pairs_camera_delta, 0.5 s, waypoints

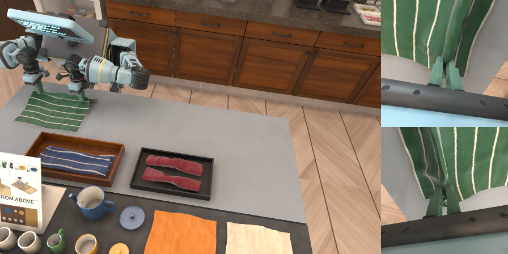R -797 -192 1395, -10 71 70, -12 69 -72, 9. L -568 -151 1381, -9 70 71, 12 -70 70, 8. Base. Camera 1010, 9 -68 -73

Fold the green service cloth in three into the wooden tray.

R: position x=+0 y=-10 z=-46 rotation rx=-4.9 ry=-0.7 rz=+0.0 grip=-4 | L: position x=+1 y=-11 z=-45 rotation rx=-4.8 ry=-0.7 rz=+0.1 grip=-2
